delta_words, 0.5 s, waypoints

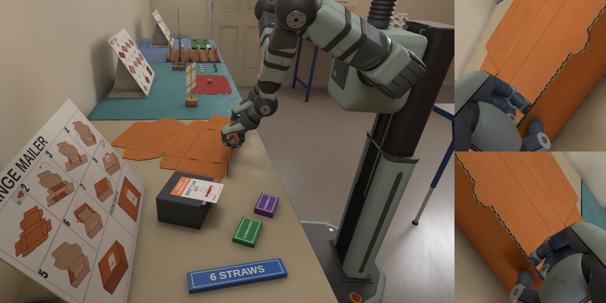R 67 473 1003, 1 100 1, -100 0 7, 0, tips 15 30 90, 16 43 91, 5 37 60, -8 34 53. L 34 473 843, -2 100 1, 95 2 -33, 0, tips 15 -31 90, 16 -43 92, 6 -38 52, -9 -36 47. Base. Camera 1318, 2 50 87, 100 -4 0

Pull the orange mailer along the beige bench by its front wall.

R right 7 away 12 ccw 8 open 1t501510496i502493495m500500496r500500497 L right 29 away 12 ccw 7 tipright 1t501491495i502509494m500500501r500500500 B500500500
